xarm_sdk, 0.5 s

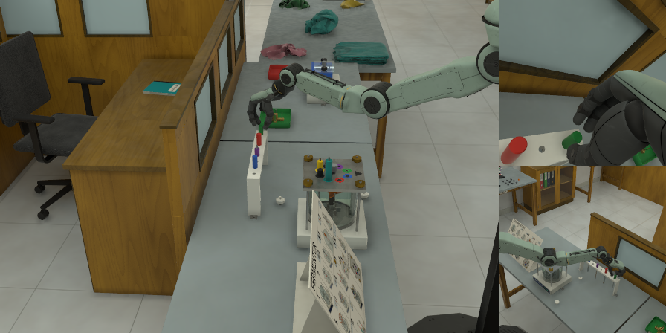R 673 -587 196, 4 -5 -100, 64 -77 7, 29, tips 19 32 149, 31 80 149, 8 80 149, -13 49 80. Base. Camera 876 1443 1151, -7 -87 -49, -100 9 -3
arm.set_servo_cartesian([672.7, -587.4, 195.5, 176.0, 0.0, 39.7])
arm.set_gripper_position(211)
arm.move_thumb(19.2, 32.3, 148.5)
arm.move_index(30.8, 80.1, 149.4)
arm.move_middle(8.2, 79.9, 149.3)
arm.move_ring(-13.4, 48.6, 79.7)
base.move(0.0, 0.0, 0.0)

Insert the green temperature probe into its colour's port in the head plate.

arm.set_servo_cartesian([672.4, -587.3, 183.6, 175.9, 0.0, 39.6])
arm.set_gripper_position(163)
arm.move_thumb(19.2, 36.3, 148.5)
arm.move_index(30.8, 77.1, 149.5)
arm.move_middle(8.2, 76.9, 149.4)
arm.move_ring(-13.4, 47.6, 79.7)
